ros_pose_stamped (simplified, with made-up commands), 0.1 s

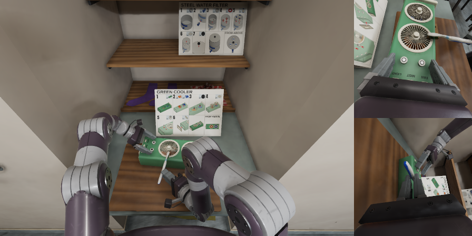R 376 53 127, 72 66 -23, 27 5 96, 10. L 551 138 111, -8 -75 -66, -99 11 0, 90. Base. Camera 24 0 816, 72 0 -69, 0 -100 0
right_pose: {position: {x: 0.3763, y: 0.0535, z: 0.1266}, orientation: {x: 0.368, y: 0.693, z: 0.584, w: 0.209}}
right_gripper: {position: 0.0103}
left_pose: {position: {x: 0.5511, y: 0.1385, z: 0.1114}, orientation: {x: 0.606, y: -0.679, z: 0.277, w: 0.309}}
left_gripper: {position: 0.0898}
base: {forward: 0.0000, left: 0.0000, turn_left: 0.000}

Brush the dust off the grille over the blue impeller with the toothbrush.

right_pose: {position: {x: 0.3850, y: 0.0543, z: 0.1289}, orientation: {x: 0.369, y: 0.694, z: 0.583, w: 0.206}}
right_gripper: {position: 0.0000}
left_pose: {position: {x: 0.5502, y: 0.1379, z: 0.1062}, orientation: {x: 0.606, y: -0.681, z: 0.277, w: 0.304}}
base: {forward: -0.0002, left: 0.0001, turn_left: 0.000}
